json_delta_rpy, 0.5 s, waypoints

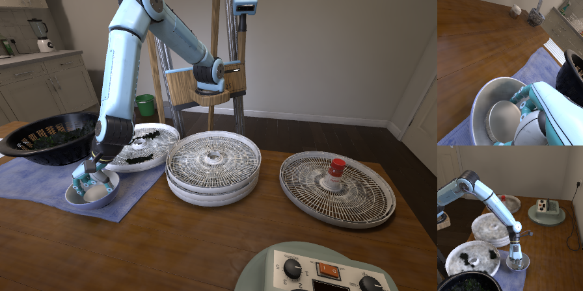R 540 -641 46, 0 0 -100, -50 -87 0, 47, tips 14 6 124, 15 91 125, 6 45 63, -10 43 56, -22 41 51. Camera 1125 -535 500, -73 42 -54, 51 86 -2

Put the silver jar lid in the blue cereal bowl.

{"arm": {"position": {"x": 0.4, "y": 0.0, "z": -0.7}, "rotation": {"roll": -0.1, "pitch": 0.0, "yaw": 0.0}, "grip": 0.53, "thumb": {"thumb_x": 0.3, "thumb_y": -2.1, "thumb_z": 0.0}, "index": {"index_x": -0.6, "index_y": 2.5, "index_z": 0.0}, "middle": {"middle_x": 0.0, "middle_y": 0.0, "middle_z": -0.1}, "ring": {"ring_x": -0.2, "ring_y": -0.1, "ring_z": -0.1}, "little": {"little_x": 0.4, "little_y": 0.0, "little_z": -0.1}}}
